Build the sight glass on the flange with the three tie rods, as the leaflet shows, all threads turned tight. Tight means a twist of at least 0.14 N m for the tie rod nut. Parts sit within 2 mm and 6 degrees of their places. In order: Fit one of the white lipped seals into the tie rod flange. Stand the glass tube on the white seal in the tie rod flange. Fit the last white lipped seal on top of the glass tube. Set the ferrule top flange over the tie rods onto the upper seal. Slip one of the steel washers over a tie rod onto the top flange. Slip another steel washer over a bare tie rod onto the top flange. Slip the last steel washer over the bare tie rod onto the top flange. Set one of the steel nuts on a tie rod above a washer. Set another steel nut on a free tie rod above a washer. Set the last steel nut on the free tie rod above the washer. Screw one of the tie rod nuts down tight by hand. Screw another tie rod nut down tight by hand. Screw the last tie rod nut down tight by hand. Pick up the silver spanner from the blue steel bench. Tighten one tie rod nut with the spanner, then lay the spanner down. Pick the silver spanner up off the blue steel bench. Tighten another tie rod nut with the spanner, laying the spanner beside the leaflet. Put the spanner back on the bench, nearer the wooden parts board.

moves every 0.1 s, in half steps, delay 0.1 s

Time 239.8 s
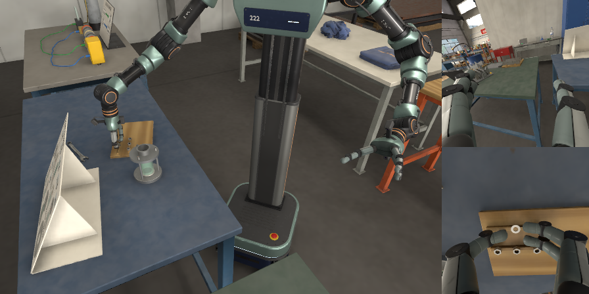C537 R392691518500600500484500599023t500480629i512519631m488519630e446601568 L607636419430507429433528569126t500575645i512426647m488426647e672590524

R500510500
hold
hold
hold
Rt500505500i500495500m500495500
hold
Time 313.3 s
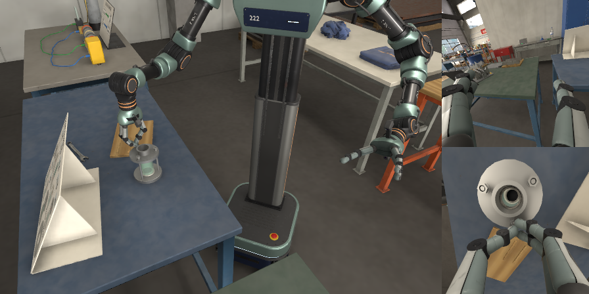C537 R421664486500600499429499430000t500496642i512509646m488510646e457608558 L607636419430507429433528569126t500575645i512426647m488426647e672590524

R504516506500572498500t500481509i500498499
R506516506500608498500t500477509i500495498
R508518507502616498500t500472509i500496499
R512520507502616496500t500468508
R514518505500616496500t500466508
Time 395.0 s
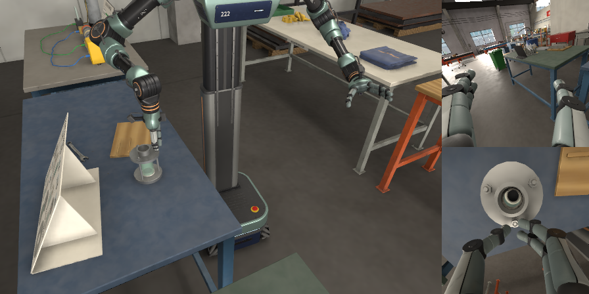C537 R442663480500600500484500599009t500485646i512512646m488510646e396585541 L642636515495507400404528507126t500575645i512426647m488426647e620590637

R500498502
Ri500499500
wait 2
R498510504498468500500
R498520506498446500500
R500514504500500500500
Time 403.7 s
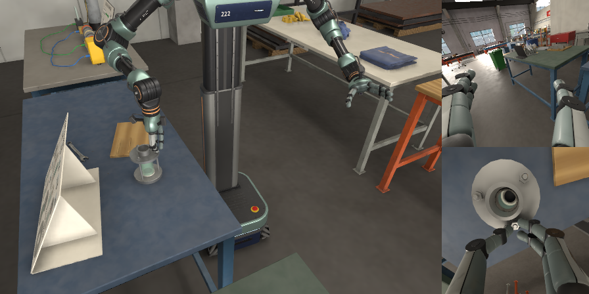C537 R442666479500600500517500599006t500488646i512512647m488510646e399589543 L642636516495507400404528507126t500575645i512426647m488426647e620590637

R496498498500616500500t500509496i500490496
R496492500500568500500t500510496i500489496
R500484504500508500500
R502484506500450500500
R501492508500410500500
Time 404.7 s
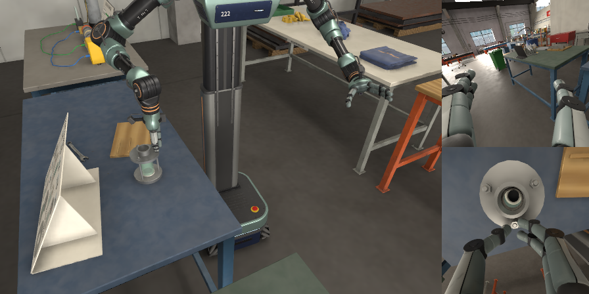C537 R442665480500600500475500597011t500483647i512513648m488510646e397586542 L642636516495507400404528507126t500575645i512426647m488426647e620590637

R500506498500550500500i500497498
R500502496500602500500t500505498i500497499
R498500496500618500500t500507498i500497499
R496500496500620500500t500508497i500494499
R496498498500616500500t500510497i500492498
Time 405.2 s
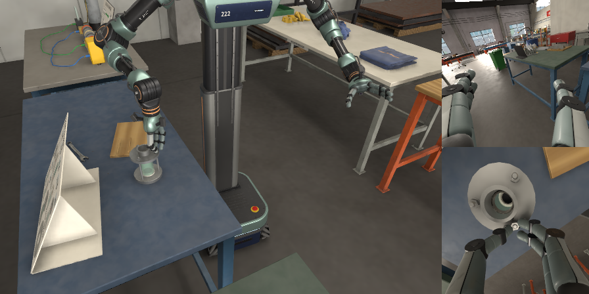C537 R442666479500600500535500594006t500488646i512512647m488510646e399589543 L642636516495507400404528507126t500575645i512426647m488426647e620590637

R496494500500580500500t500510497i500491498
R498486502500520500500t500511496i500489497
R502484506500462500500t500511496i500487496
R503490508500416500500
R501498508500392500500t500493501i500502499
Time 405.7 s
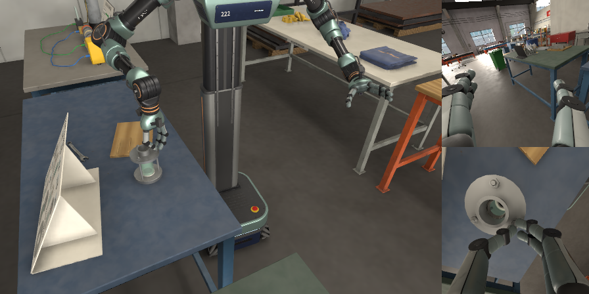C537 R442664479500600500556500583000t500494645i512508647m488510646e397587542 L642636515495507400404528507126t500575645i512426647m488426647e620590637

R500498506500384500500t500489502i500505499
R500502506500388500500t500485502i500507498
R500512506500402500500t500496501i500504500
R500514504500450500500t500503500i500500501
R500506498500534500500t500507499i500498501
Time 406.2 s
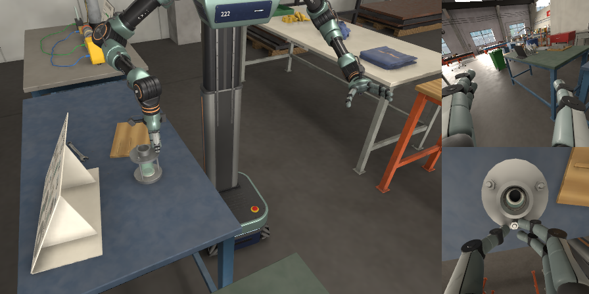C537 R442666480500600500466500594011t500483646i512512645m488510646e397587543 L642636515495507400404528507126t500575645i512426647m488426647e620590637

R500500496500594500500t500506499
R498500496500616500500t500507498i500496500
R496500496500618500500t500509498i500494500
R496500498500616500500t500510497i500491499
R496496500500590500500t500511496i500490498
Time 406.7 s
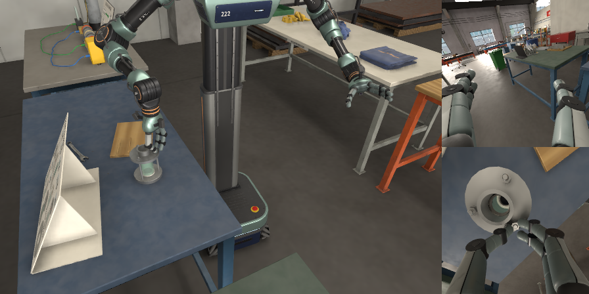C537 R442666479500600500541500591006t500488646i512512647m488510646e399589543 L642636516495507400404528507126t500575645i512426647m488426647e620590637

R498490502500534500500i500488497
R500486504500474500500t500511495i500487495
R502490506500424500500
R501496508500396500500
R499496508500384500500t500492502i500504498
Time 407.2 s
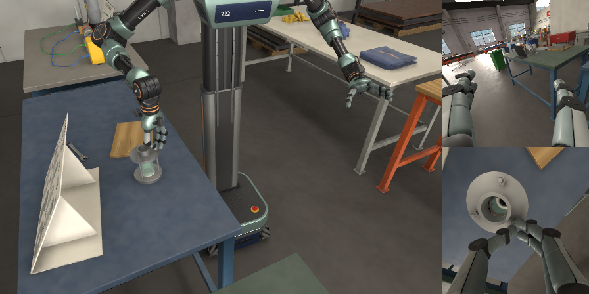C537 R442664479500600500551500586000t500494644i512508647m488510646e398587542 L642636516495507400404528507126t500575645i512426647m488426647e620590637

R500494506500394498500t500488503i500506498
R500494504500438498500t500484503i500509498
R500496502500478500500t500496501i500504501
Rt500504499i500499501
Rt500508498
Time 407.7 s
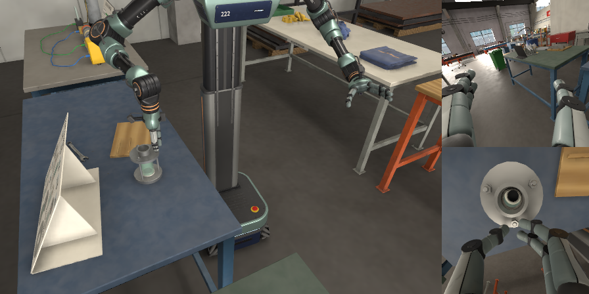C537 R442663480500600500484500599013t500482647i512514646m488510646e396585541 L642636516495507400404528507126t500575645i512426647m488426647e620590637

Ri500497501
hold
Ri500499500
Rt500501500i500499500
R500502502500492500500
R500514504500462500500
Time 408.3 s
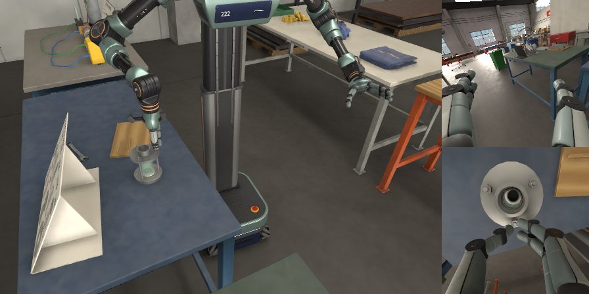C537 R442663480500600500483500599004t500489645i512510647m488510646e396585541 L642636516495507400404528507126t500575645i512426647m488426647e620590637

R500520504498458500500
R500512500498520500500
R500506498500586500500i500498500
R498504496502616500500i500496499
R496504496500622500500t500503500i500493498
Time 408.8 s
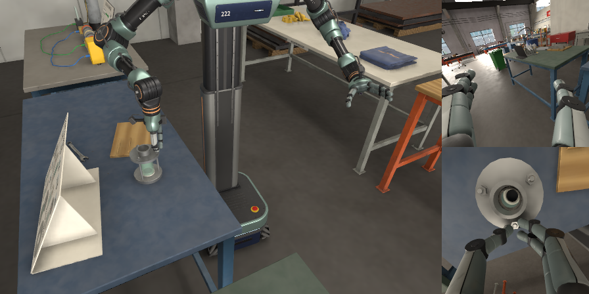C537 R443666480500600500504500600006t500488646i512512647m488510646e399589543 L642636516495507400404528507126t500575645i512426647m488426647e620590637

R496502496500618500500t500504500i500491497
R496498498500602498500t500506499i500490496
R496492500500548500500t500507498i500489495
R498486502500486500500
R500488504500434500500
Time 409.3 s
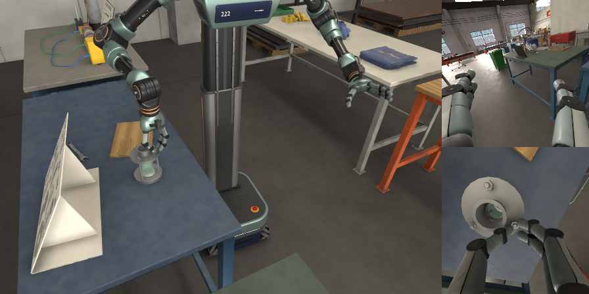C537 R442666478500600500572500570005t500488647i512511647m488510646e399588542 L642636516495507400404528507126t500575645i512426647m488426647e620590637

R502494506500402500500t500499500i500501501
R500498506500384500500t500493501i500504502
R498500506500382500500i500506503
R498508506500396500500t500498500i500503501
R500514506500422500500i500500499
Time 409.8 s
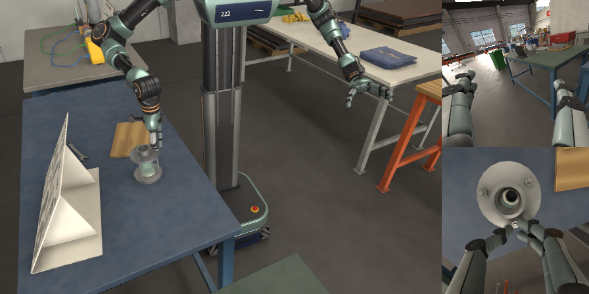C537 R442664480500600500495500600005t500488646i512511647m488510646e397586542 L642636516495507400404528507126t500575645i512426647m488426647e620590637

R500512502500498500500t500502500i500498499
R500504498500576500500t500504499i500496498
R498502496500614500500t500506499i500494498
R498502496500622500500t500507498i500492497
R496500498500616500500t500507498i500491497
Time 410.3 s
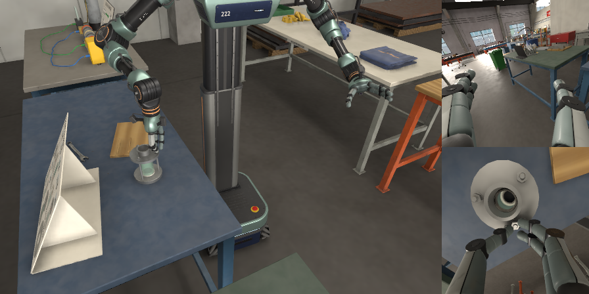C537 R443666479500600500522500598005t500489646i512512647m488510646e399589543 L642636516495507400404528507126t500575645i512426647m488426647e620590637

R496498498500610500500t500507497i500489496
R498492500t500508497i500487496
R500486502500498500500
R502486506500440500500
R502494506500404500500t500498500i500500499
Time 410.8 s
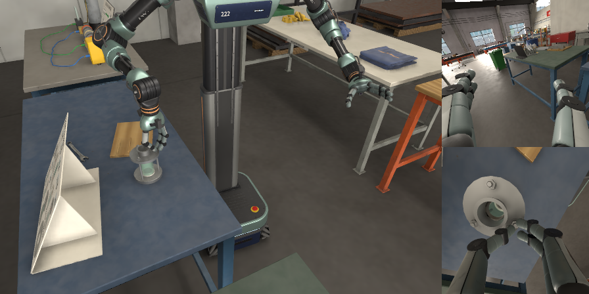C537 R442665479500600500564500577000t500493645i512508647m488510646e398588542 L642636516495507400404528507126t500575645i512426647m488426647e620590637

R500498506500388500500t500493502i500504500
R498500506500384500500t500490502i500507500
R498506506500394500500t500497501i500504501
R500514506500414500500t500501499i500501500
R500512502500484500500i500498500
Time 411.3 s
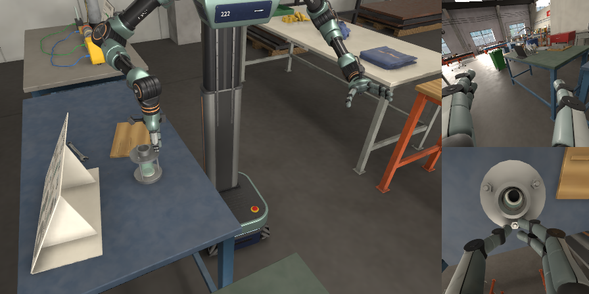C537 R442665480500600500480500598008t500485646i512512646m488510646e397587542 L642636515495507400404528507126t500575645i512426647m488426647e620590637

R500504498500564500500t500504499
R498502496500608500500t500506499i500495500
R498500496500618500500t500507499i500493499
R496500498500618500500t500508499i500491499
R496500498500616500500t500509498i500490498
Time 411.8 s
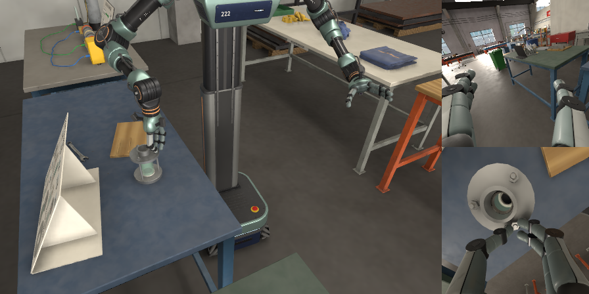C537 R442666479500600500528500596005t500488646i512511647m488510646e399589543 L642636516495507400404528507126t500575645i512426647m488426647e620590637

R498496500500570500500t500509497i500489497
R500488502500510500500t500510495i500488494
R500488504500452500500
R502492506500410500500
R500498506500390500500t500493502i500503500
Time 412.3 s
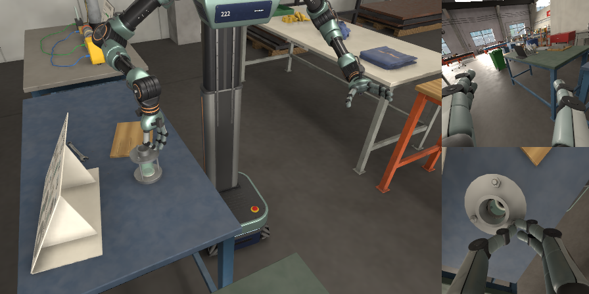C537 R442665479500600500553500585000t500494644i512508646m488510646e398587542 L642636516495507400404528507126t500575645i512426647m488426647e620590637

R500498506500384500500t500488502i500505500
R500504506500392500500t500486503i500507501
R498512506500406498500t500497501i500503501
R498514504500466498500t500504499i500499500
R500506500500550500500
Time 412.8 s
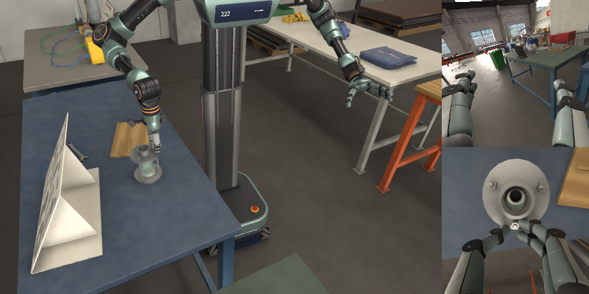C537 R442666480500600500464500593011t500483647i512513647m488510646e398587543 L642636516495507400404528507126t500575645i512426647m488426647e620590637

R500502498500602500500t500508498i500497499
R498502496500620500500t500509498i500495499
R496500496500620500500t500511498i500493499
R496500498500620500500t500511497i500491498
R498496500500584500500t500511497i500489498
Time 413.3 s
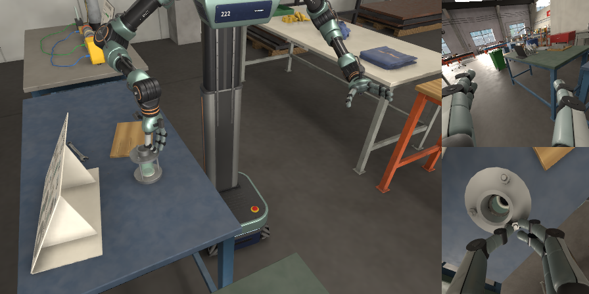C537 R442666479500600500544500590005t500489646i512512647m488510646e399589543 L642636516495507400404528507126t500575645i512426647m488426647e620590637

R500490502500522500500t500511495i500487496
R502486504500462500500i500485494
R501490508500418500500t500508494i500483492
R499496508500394500500t500492502i500501499
R500494506500384500500t500488502i500504498
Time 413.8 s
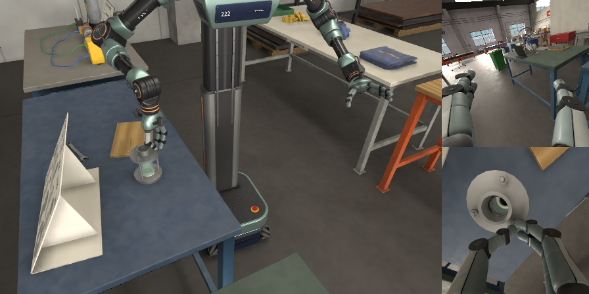C537 R442664479500600500539500592000t500494644i512507647m488510646e397587542 L642636516495507400404528507126t500575645i512426647m488426647e620590637

R500494504500402500500t500485503i500507499
R500496504500448500500t500496501i500505500
R500498502t500504499i500501501
Rt500507499i500498501
R500498502500500500500t500505499
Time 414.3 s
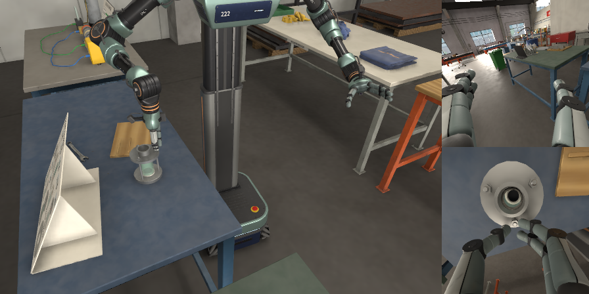C537 R442664480500600500484500599009t500485646i512512646m488510646e396585542 L642636516495507400404528507126t500575645i512426647m488426647e620590637

hold
hold
R498510504500466500500t500501500
R498520504500446500500
R500516502500504500500
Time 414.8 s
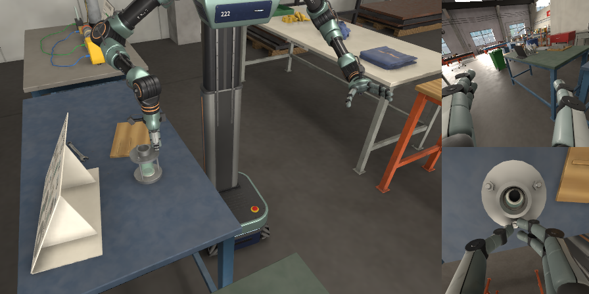C537 R442665480500600500469500595004t500489645i512510646m488510646e397586542 L642636516495507400404528507126t500575645i512426647m488426647e620590637

R500506500500576500500i500499500
R498504496500612500500t500502500i500497500
R498502496500620500500t500504499i500495500
R496500498500618500500t500506499i500493499
R496500498500612500500t500507498i500491498
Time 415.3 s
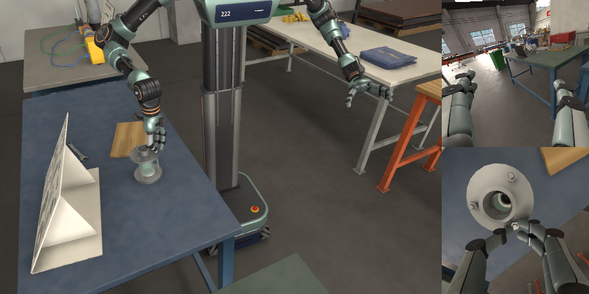C537 R443666479500600500540501591006t500488646i512511647m488510646e399589543 L642636516495507400404528507126t500575645i512426647m488426647e620590637

R496494500t500508497i500491497
R498488502500498500500
R500488504500442500500
R502494506500406500500t500498501i500500499
R501498508500390500500t500493502i500504499
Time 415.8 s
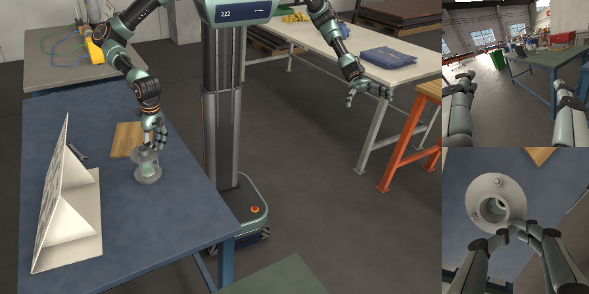C537 R442664479500600500549500587000t500494644i512507647m488510646e398587542 L642636516495507400404528507126t500575645i512426647m488426647e620590637

R499500508500382500500t500491502i500506499
R498506506500392500500t500497500i500503500
R498514504500412500500t500501500i500500501
R500512502500484500500
R500504498500566500500t500504499i500498500
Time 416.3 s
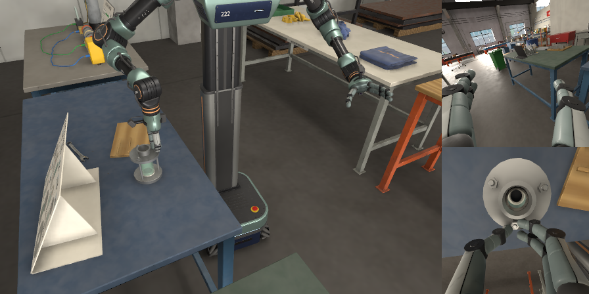C537 R442666480500600500465500594007t500487646i512512646m488510646e398588543 L642636516495507400404528507126t500575645i512426647m488426647e620590637

R498502498500608500500t500506499i500495500
R498502496500620500500t500507498i500493499
R496502496500622500500t500508497i500492498
R496500498500616498500t500509497i500490497
R498496500500572498500t500509496i500489496
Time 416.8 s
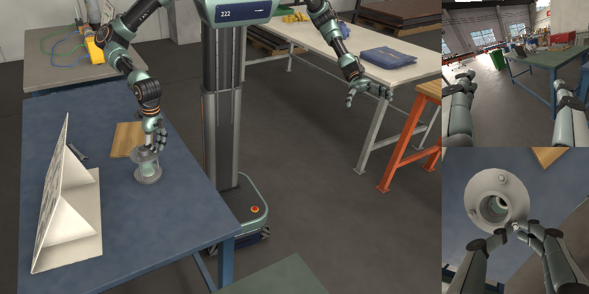C537 R442666479500600500556501583005t500488646i512511648m488510646e399589543 L642636516495507400404528507126t500575645i512426647m488426647e620590637

R498488502500512500500i500488495
R500486504500452500500
R502492506500410500500t500498500i500499499
R502498506500390500500t500492503i500503500
R500498506500384500500t500491503i500506500
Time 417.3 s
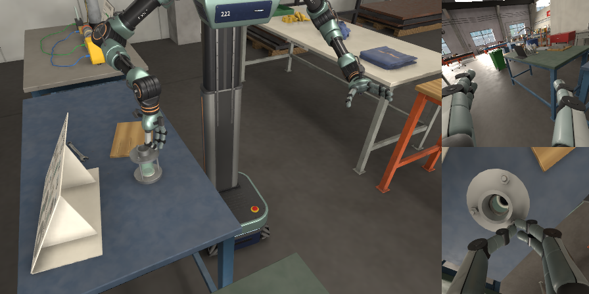C537 R442664479500600500534500594000t500493644i512507646m488510646e397587542 L642636516495507400404528507126t500575645i512426647m488426647e620590637

R498504506500390500500t500497501i500503500
R498514506500408500500t500501499
R500514504500468500500t500503499i500499500
R500506500500548500500t500504499i500498500
R500502498500602500500t500505499i500496500
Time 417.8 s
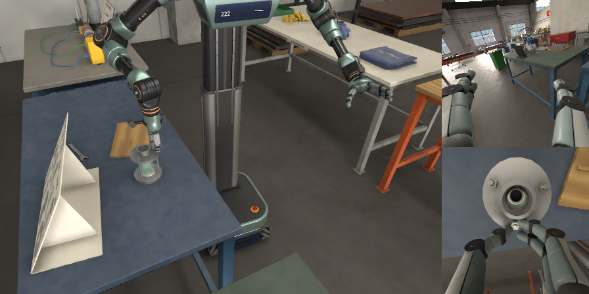C537 R442666480500600500466500594007t500487646i512512646m488510646e398588543 L642636516495507400404528507126t500575645i512426647m488426647e620590637

R498502496500618500500t500506499i500494500
R496502496500622500500t500507498i500492499
R496502498500620500500t500508498i500490499
R496498500500584500500t500509497i500489497
R498490502500526500500t500510496i500489496
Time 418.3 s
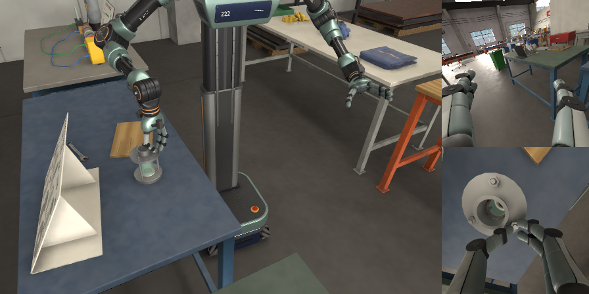C537 R442666479500600500567500574005t500488647i512510648m488510646e399589543 L642636516495507400404528507126t500575645i512426647m488426647e620590637

R500488504500464500500
R502492506500418500500t500499499i500499497
R500498506500392500500t500493501i500504498
R500498506500384500500t500489501i500508498
R500502506500388500500t500496501i500505500
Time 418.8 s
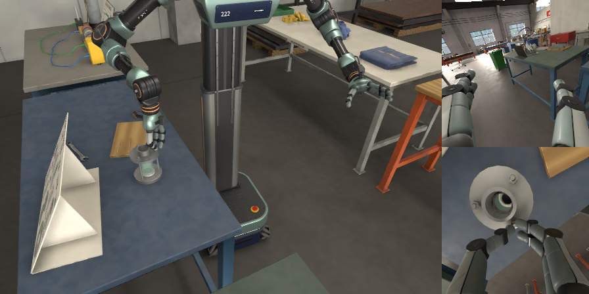C537 R442665479500600500528500596001t500491645i512508646m488510646e397587542 L642636516495507400404528507126t500575645i512426647m488426647e620590637

R500512506500402500500t500501500i500500501
R500514504500452500500t500504500
R500506500500534500500t500504500i500497501
R498502498500596500500t500505500i500496501
R498502496500618500500t500506499i500494500
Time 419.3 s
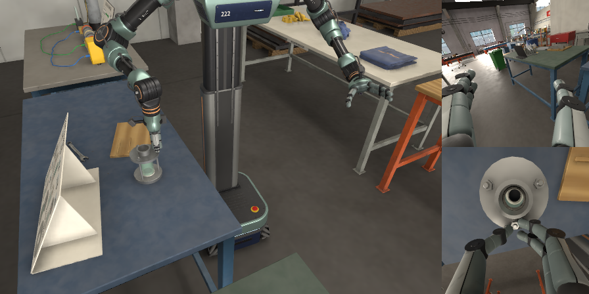C537 R443666480500600500486500599006t500488646i512512647m488510646e399589543 L642636516495507400404528507126t500575645i512426647m488426647e620590637

R496502496500618500500t500507499i500492499
R494502498500620498500i500491498
R496500498500594498500t500508497i500490497
R498492500500538500500t500509495i500489495
R500488504500476500500t500509494i500488494
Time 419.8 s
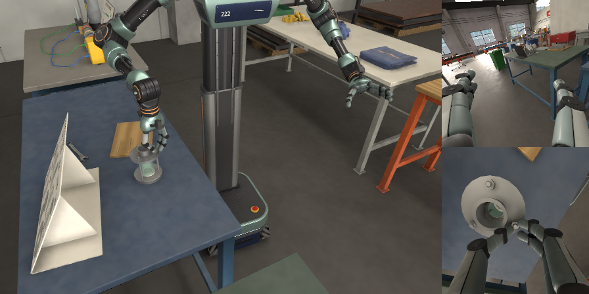C537 R442666478500600500571500570005t500489647i512511648m488510646e399588542 L642636516495507400404528507126t500575645i512426647m488426647e620590637

R500492506500426500500
R500496506500396500500t500493502i500503499
R500494506500384500500t500490504i500505500
R500492506500394500500t500490504i500508501
R500496504500438500500t500498501i500503501
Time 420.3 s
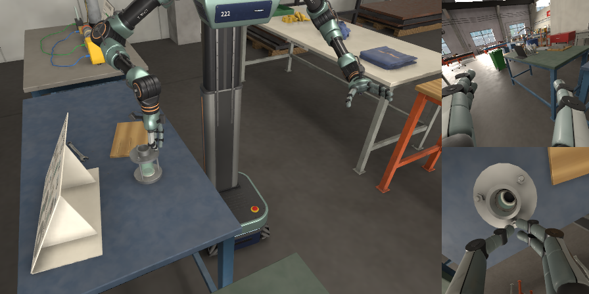C537 R442664480500600500501500600005t500488646i512510646m488510646e397586542 L642636516495507400404528507126t500575645i512426647m488426647e620590637

Rt500502500i500499501
Rt500503499
hold
Ri500498500
Rt500501500
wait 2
R500510504500468500500
